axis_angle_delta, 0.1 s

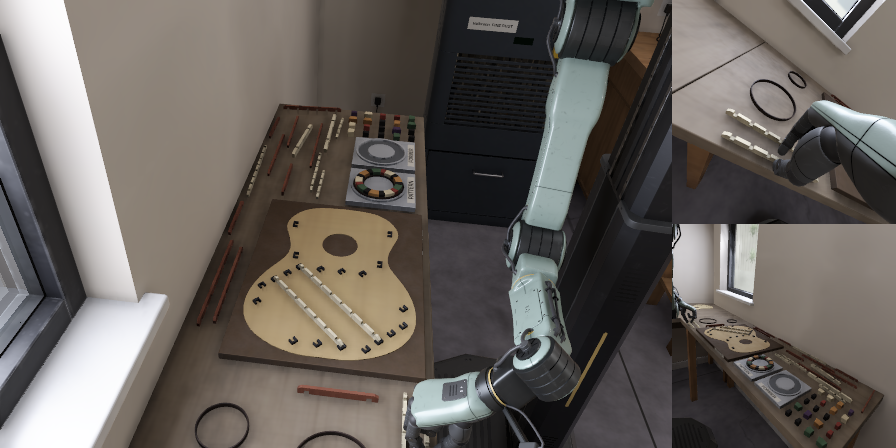R 262 512 30, 0 0 -100, 100 -5 0, 1, tips 19 41 148, 21 70 150, 8 53 89, -13 48 79. Base. Camera 374 1018 865, 10 -78 -61, -98 -17 5

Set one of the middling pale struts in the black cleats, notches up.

position: 0.0 0.0 -1.0; rotation: 0.31 0.63 0.71 0.7; gripper: 0.0; thumb: 0.0 0.3 0.0; index: 0.0 -0.2 0.0; middle: 0.0 0.0 -0.2; ring: 0.0 0.0 -0.1
